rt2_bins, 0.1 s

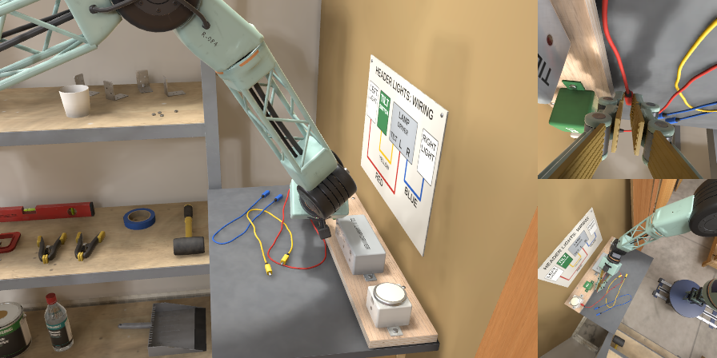R 929 469 42, 8 79 -61, -100 10 0, 11. Camera 694 -598 689, 11 88 -46, 99 -12 0

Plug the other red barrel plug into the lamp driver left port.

0 127 126 136 128 128 115 255
